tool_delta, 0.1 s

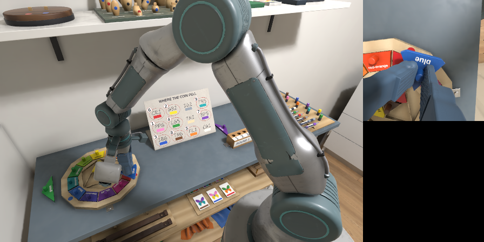R -190 572 475, 2 100 -3, 5 -3 -100, 11. Base. Camera 1467, 0 59 80, 100 -1 0

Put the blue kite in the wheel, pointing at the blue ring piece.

R460499500499500465497 B500500500
